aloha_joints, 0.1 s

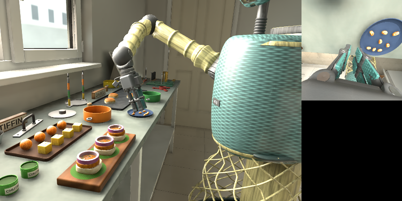R joints 126 39 55 123 132 66 97, 526 -78 65, -33 16 -93, -57 -82 5, 17. Torso joints 476. Camera 640 855 331, -17 -95 -24, -99 16 5
[2.196, 0.687, 0.960, 2.143, 2.300, 1.159, 1.698, 0.15, 0.476]

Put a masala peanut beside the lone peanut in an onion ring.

[2.217, 0.785, 0.922, 2.204, 2.250, 1.177, 1.629, 0.15, 0.476]
